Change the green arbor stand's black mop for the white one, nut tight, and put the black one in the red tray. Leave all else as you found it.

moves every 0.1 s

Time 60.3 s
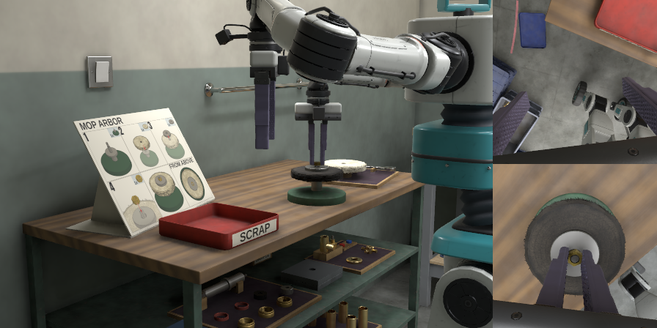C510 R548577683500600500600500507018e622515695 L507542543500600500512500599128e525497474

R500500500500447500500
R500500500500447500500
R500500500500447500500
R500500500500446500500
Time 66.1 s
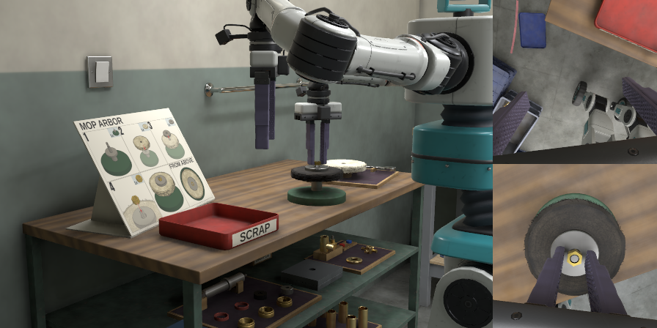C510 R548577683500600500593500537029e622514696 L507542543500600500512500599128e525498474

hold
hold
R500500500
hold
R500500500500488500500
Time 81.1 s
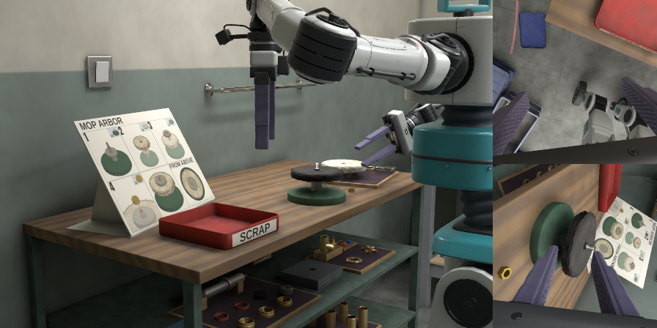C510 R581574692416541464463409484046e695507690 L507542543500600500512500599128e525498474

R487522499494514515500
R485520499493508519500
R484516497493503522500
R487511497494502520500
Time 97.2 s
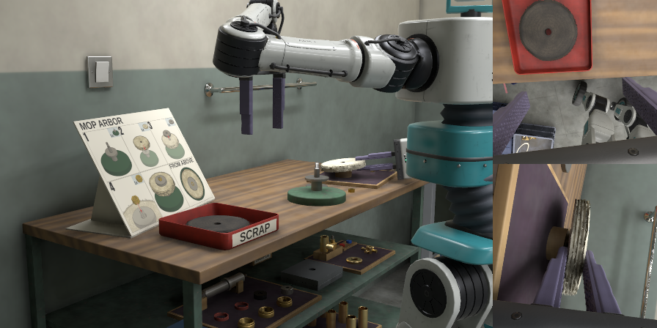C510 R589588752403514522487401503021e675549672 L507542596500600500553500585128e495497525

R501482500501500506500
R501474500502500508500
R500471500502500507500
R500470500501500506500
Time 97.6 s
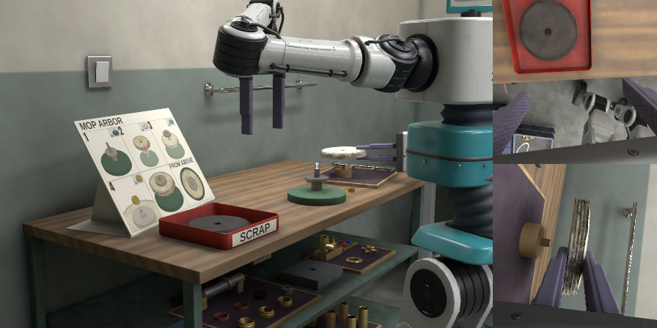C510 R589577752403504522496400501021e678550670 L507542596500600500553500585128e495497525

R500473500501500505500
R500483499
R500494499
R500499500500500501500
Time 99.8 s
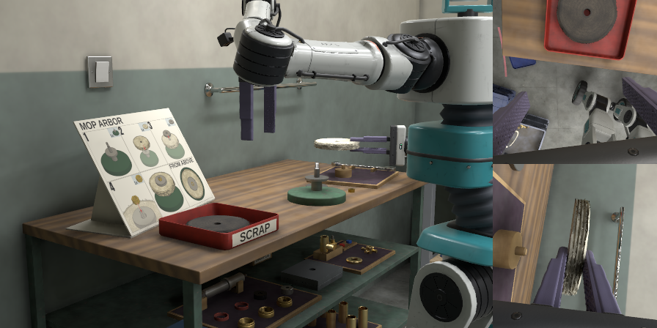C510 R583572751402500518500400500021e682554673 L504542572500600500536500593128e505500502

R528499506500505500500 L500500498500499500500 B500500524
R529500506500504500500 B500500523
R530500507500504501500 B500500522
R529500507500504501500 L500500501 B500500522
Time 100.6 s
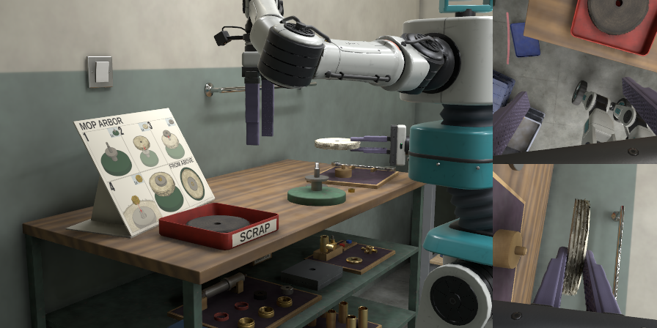C510 R584571751402500519500400500021e686553675 L505542556500600500523500597128e515500486

R523500505500503500500e515498494 L499500503 B500500515
R521500505500503500500e513499493 L499500503500501500500 B500500513
R519499504500503501500 L500500503 B500500511
R517499504500503501500 L500500504500501500500 B500500509
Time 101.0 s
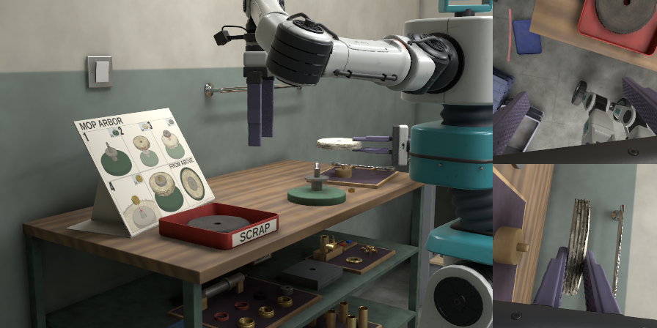C510 R585572751402500520500400500021e688553675 L505542553500600500520500598128e518499483

R514500503500502500500 L500500504 B500500506
R511500502500502500500 L499500504500501500500 B500500504
R509500502 L499500505500502500500
R507499502 L499500504
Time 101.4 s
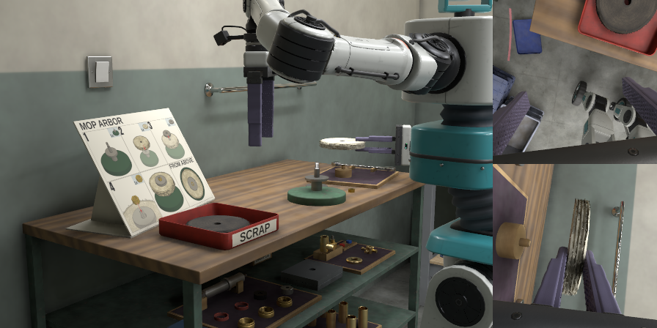C510 R588572752402500522500400500021e689552674 L505542553500600500520500598128e518498483

R505499501500501501500 L500500503
R503499500 L500500502
hold
R500500500
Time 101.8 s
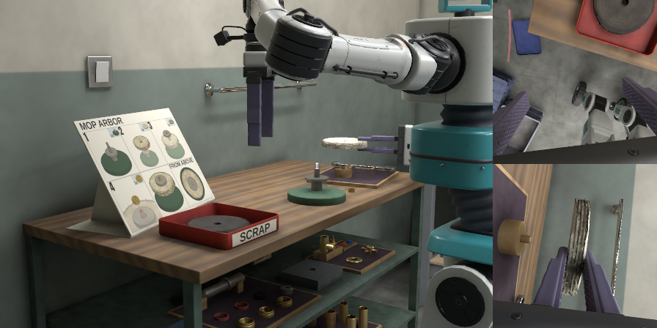C510 R590571752403500523500400500021e690552673 L505542554500600500521500598128e517497483

hold
hold
hold
R491495480500495500500e502505494
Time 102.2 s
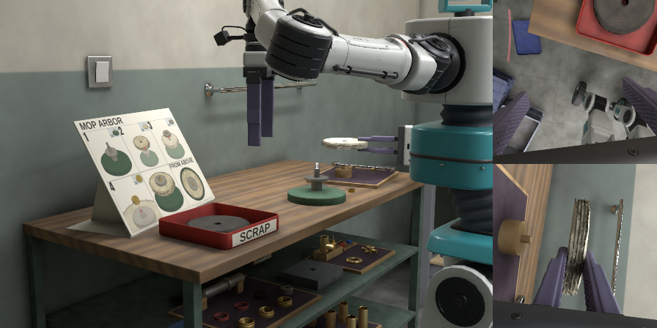C510 R589571751402500522500400500021e690552673 L505542554500600500521500598128e517497483

R481490460500490500500e503511487
R475486447501488501500e500516483
R473486442501487501500e498515484
R471489439500486501500
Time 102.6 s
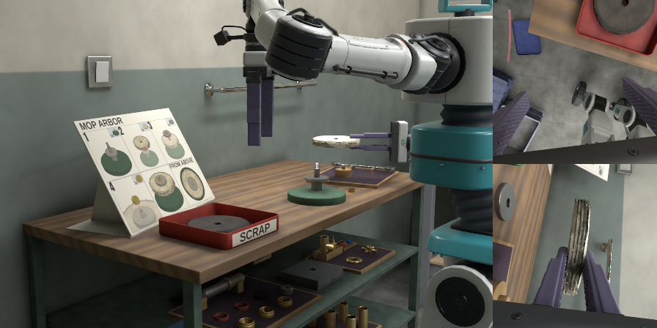C510 R578566728400500504500400500021e691557667 L505542554500600500521500598128e517497483

R471492438500485501500
R471497437500485501500
R472500438500486501500
R474503441500486500500e492505500
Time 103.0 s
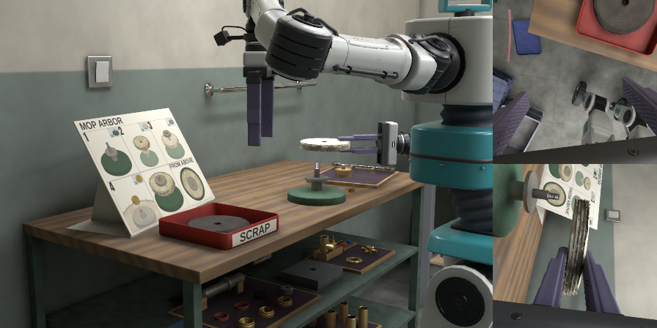C510 R565565701402500482500400500021e689560665 L505542554500600500521500598128e517497483

R476506446500487500500e490504502
R483510462500491500500e489506499
R490512477500495501500
R496509490
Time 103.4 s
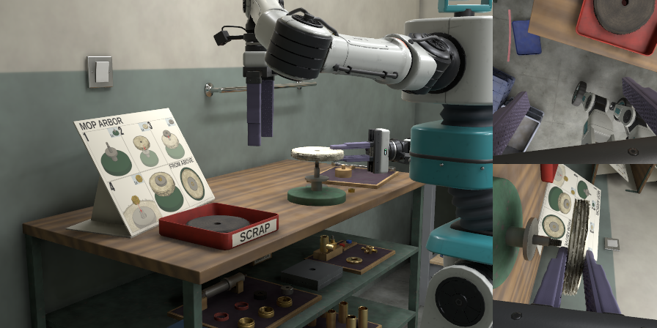C510 R559570686404499471501400500021e685563664 L505542554500600500521500598128e517497483

R499503498500499500500
hold
hold
R500505500
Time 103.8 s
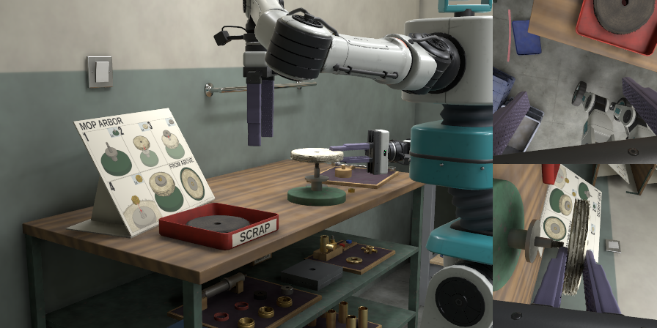C510 R559570686405500470500400500021e685563664 L505542554500600500521500598128e517497483

R500510500
R500512500
R500511500
R500511500
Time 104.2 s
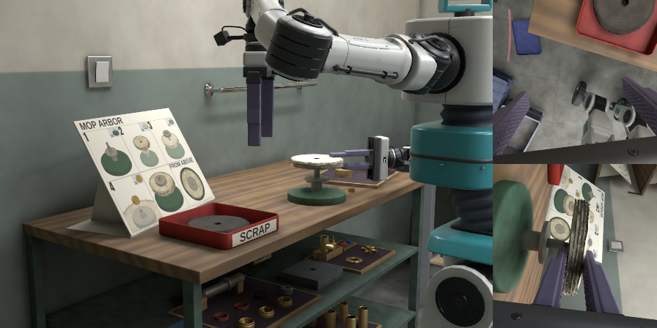C510 R559575686405500470500400500021e683565662 L505542554500600500521500598128e517497483

R500511500
R500507499
R500502500
hold
hold
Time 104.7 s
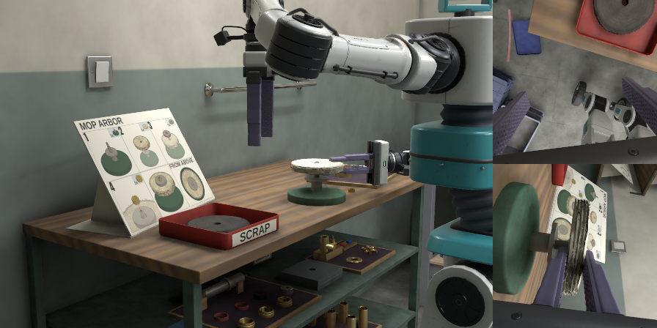C510 R559578686405500470500400500021e682566662 L505542554500600500521500598128e517497483

hold
R500504500
R500510500
R500512500
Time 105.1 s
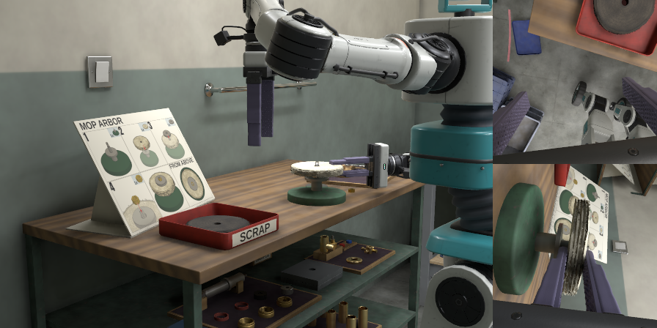C510 R559581686405500470500400500021e681567661 L505542554500600500521500598128e517497483

R500511500
R500506500
R500502500500500500525
hold
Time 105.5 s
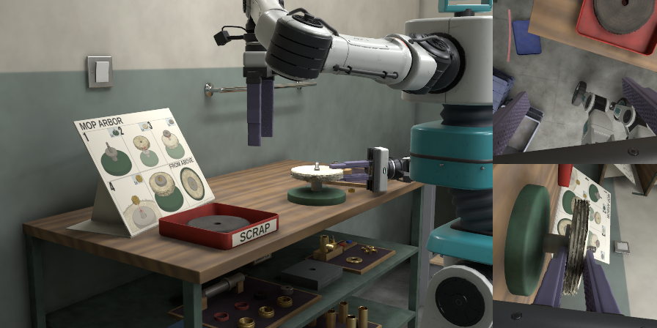C510 R559583686405500470500400500021e680568660 L505542554500600500521500598128e517497483

hold
hold
hold
hold
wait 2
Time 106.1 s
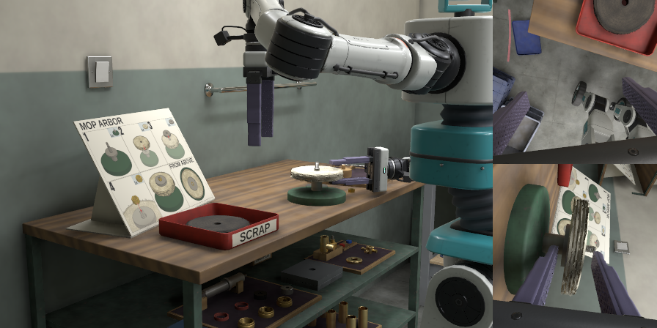C510 R559583686405500470500400500046e680568660 L505542554500600500521500598128e517497483

R514500504
R527500508500500499500
R530497510501500496500
R527493509502500492500e530478511
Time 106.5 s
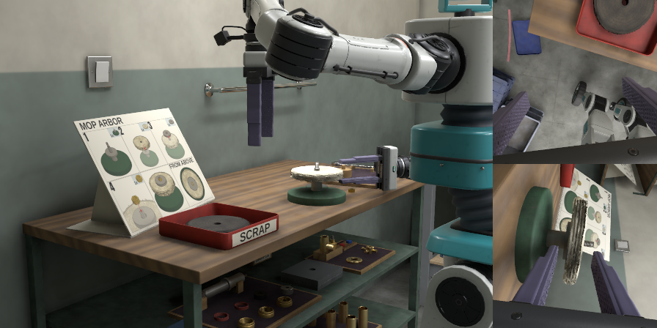C510 R568583689405503470497400499046e687565660 L505542554500600500521500598128e517497483

R523486508505500485500e536462523
R517481506507500479500e535446534
R509480507508499475500e522437542
R503483509508499475500
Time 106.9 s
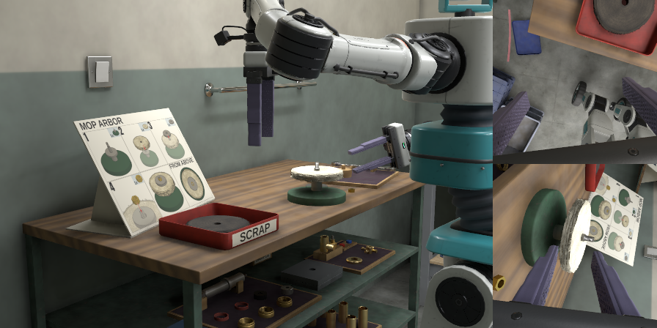C510 R575576692410533472468406490046e700543674 L505542554500600500521500598128e517497483

R496485514508500476500e488460533
R490489517507500476500e471486526
R485491520507501477500e458501523
R483493521507501478500
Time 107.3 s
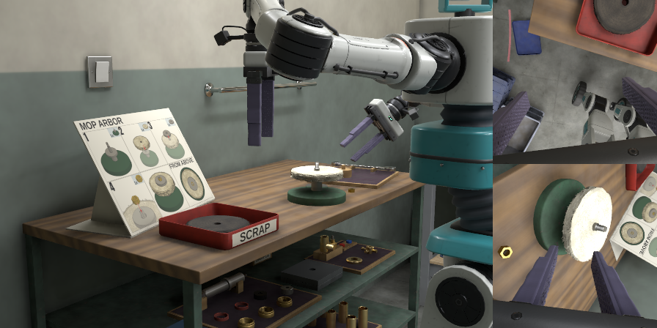C510 R571571699428566477437424480046e689534687 L505542554500600500521500598128e517497483

R481492522507500478500
R479490523508500476500
R478491523509500474500
R478493524509501474500
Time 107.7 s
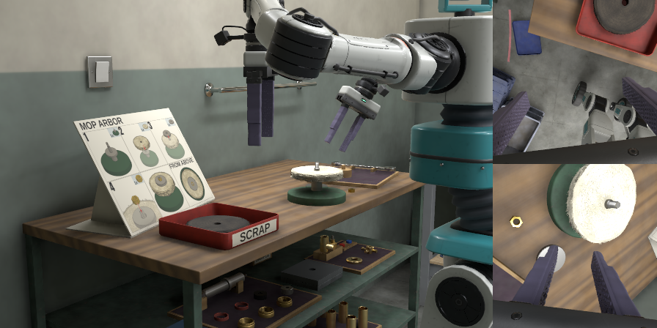C510 R563567709457589485415454474046e660530695 L505542554500600500521500598128e517497483

R479502523509500475540
R480517522509500476540
R483527519508500479540
R488528514506500484540
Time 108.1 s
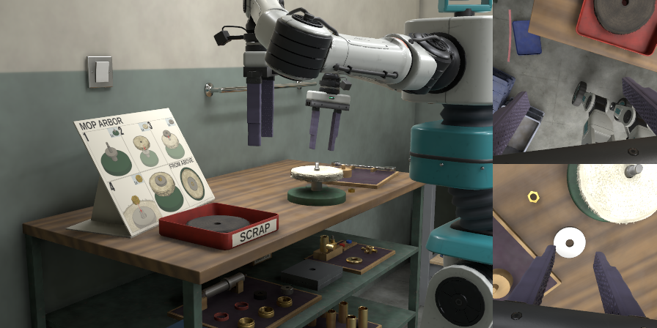C510 R555573718491600496405491471063e628521692 L505542554500600500521500598128e517497483

R492522509504500491524
R496512504502499497500
hold
hold
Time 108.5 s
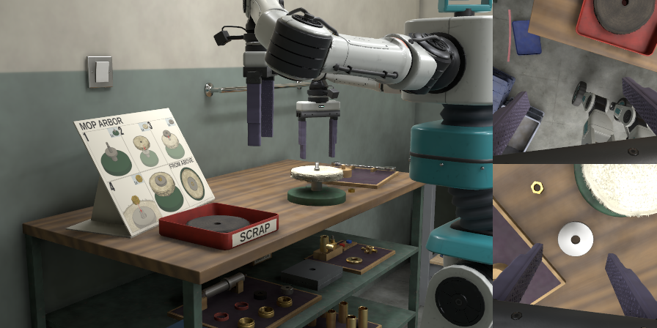C510 R553578721500600500405500470087e620519689 L505542554500600500521500598128e517497483

hold
hold
hold
R499515499
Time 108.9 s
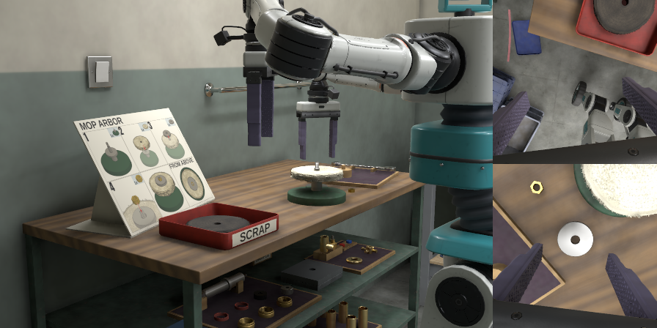C510 R553579721500600500405500470087e620519689 L505542554500600500521500598128e517497483

R499530499
R499537500
R500536501
R500530500
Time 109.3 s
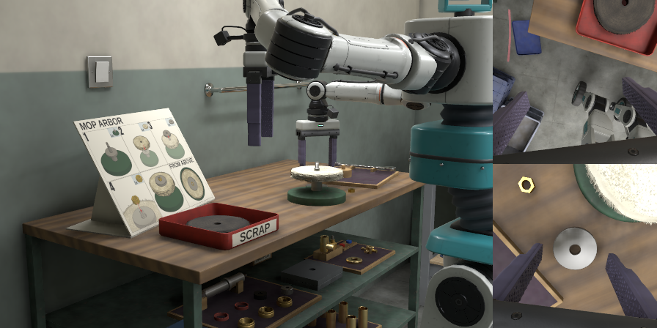C510 R553595721500600500405500470087e619525686 L505542554500600500521500598128e517497483

R499523500
R500518500
R500516500
R499510500
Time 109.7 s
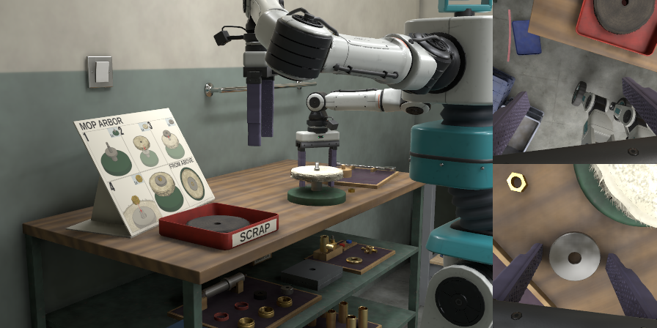C510 R553602721500600500405500470087e618529684 L505542554500600500521500598128e517497483

R500503500
hold
hold
hold
R500500500500501500460
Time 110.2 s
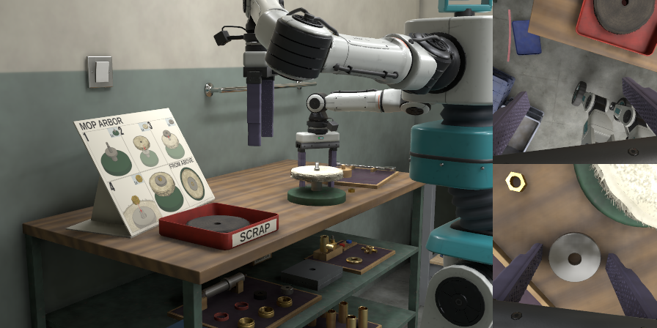C510 R553602721500600500405500470087e618529684 L505542554500600500521500598128e517497483

R500500500500501500460
R500500500500500500460
hold
R500500500500500500460
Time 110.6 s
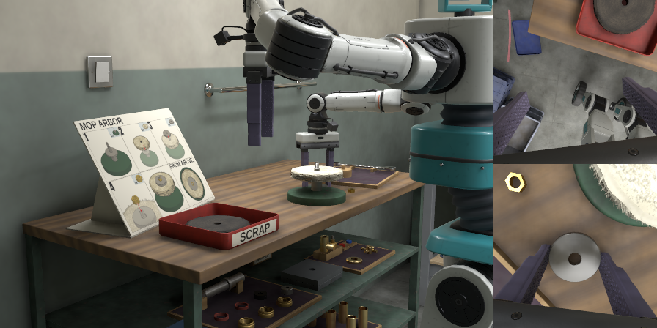C510 R553602721500600500404500471067e618529684 L505542554500600500521500598128e517497483

R500500500500500500490
R500494500500500500490
R500484500500500500490
R499477500
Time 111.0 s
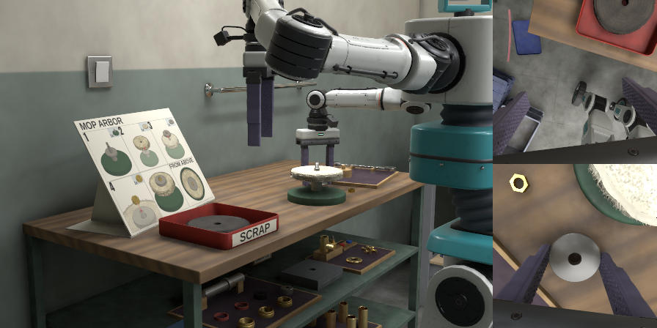C510 R553598721500600500404500471067e619528685 L505542554500600500521500598128e517497483

R499476500
R500481500
Re501493504
hold
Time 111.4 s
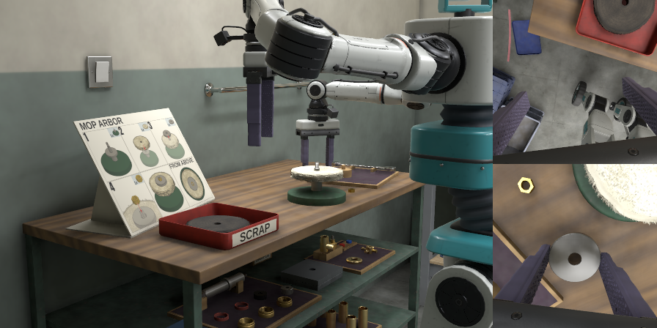C510 R553593721500600500404500471067e620525687 L505542554500600500521500598128e517497483

R500499500
hold
hold
hold
R500480497
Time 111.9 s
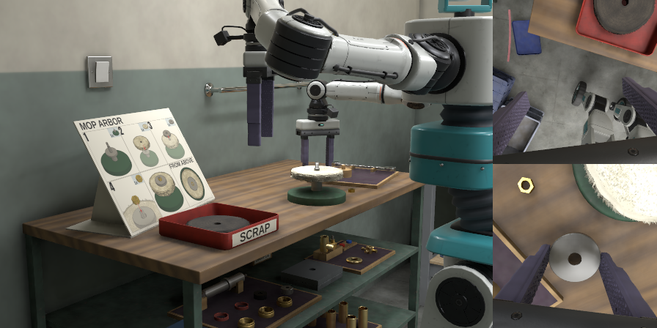C510 R553592721500600500404500471067e620525687 L505542554500600500521500598128e517497483

R499459494
R498446488
R498448478
R496465461
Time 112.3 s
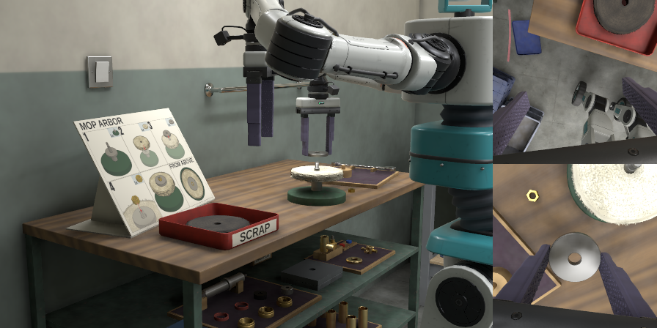C510 R552573715499600500404500471067e622519690 L505542554500600500521500598128e517497483

R495485446
R494497440e501505499
R494501443e499494501
R495506455e498495500
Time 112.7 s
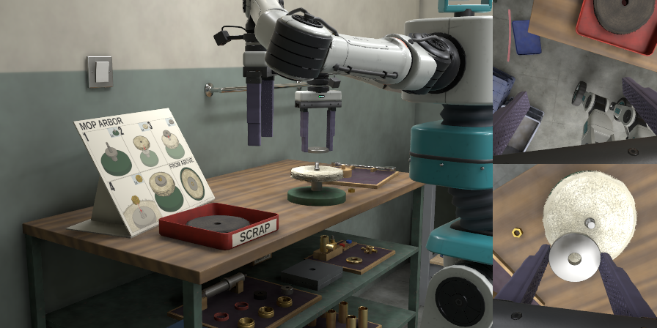C510 R549569691500600501404500471067e622520690 L505542554500600500521500598128e517497483

R497510469e497503498
R498508484e498504498
hold
R500499499
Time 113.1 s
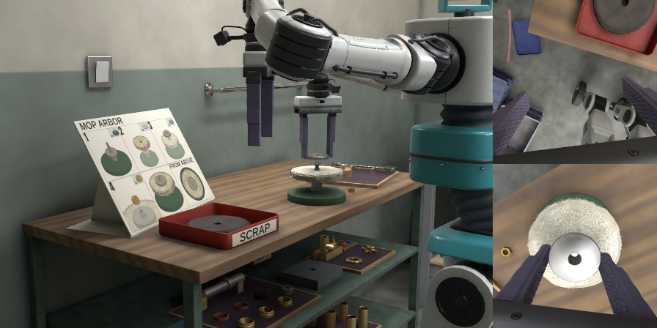C510 R548572683500600500404500471067e621520689 L505542554500600500521500598128e517497483

hold
R500500500
R500506500
R500511500
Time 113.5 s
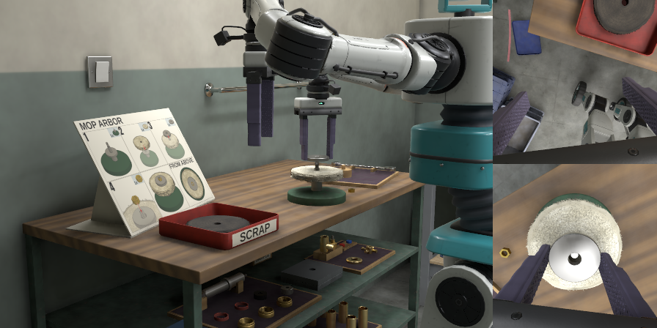C510 R548574683500600500404500471067e622521689 L505542554500600500521500598128e517497483

R500513500
R500512500
R501512500
R500510500
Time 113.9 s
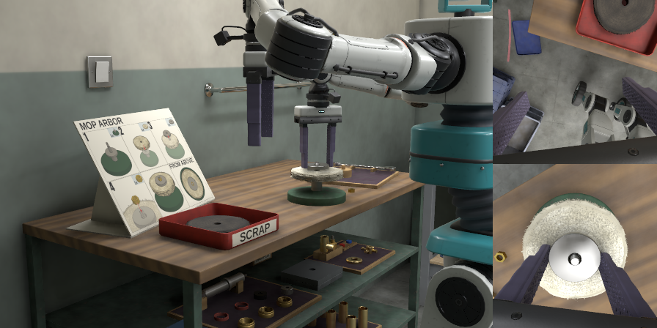C510 R548580683500600500404500471067e622524688 L505542554500600500521500598128e517497483

R500506500
hold
hold
R500501500500499500520
hold
